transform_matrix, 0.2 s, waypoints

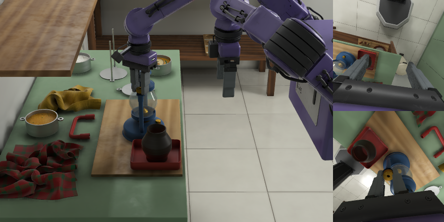R 561 -249 207, 0 0 -100, 81 -59 0, 23. L 343 -18 332, 0 0 -100, 0 100 0, 94. Base. Camera 569 1257 972, -5 -87 -49, -100 6 0
right matrix: 0.591 0.807 0.002 0.561 0.807 -0.591 0.001 -0.249 0.002 0.001 -1.000 0.207; gripper: 0.023
left matrix: -1.000 -0.001 0.001 0.343 -0.001 1.000 0.000 -0.018 -0.001 0.000 -1.000 0.332; gripper: 0.094
base: 0.000 0.000 0.000

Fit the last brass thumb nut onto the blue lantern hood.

right matrix: 0.584 0.812 0.001 0.561 0.812 -0.584 0.001 -0.249 0.002 0.000 -1.000 0.206; gripper: 0.033
left matrix: -1.000 -0.001 0.000 0.343 -0.001 1.000 -0.001 -0.018 0.000 -0.001 -1.000 0.332
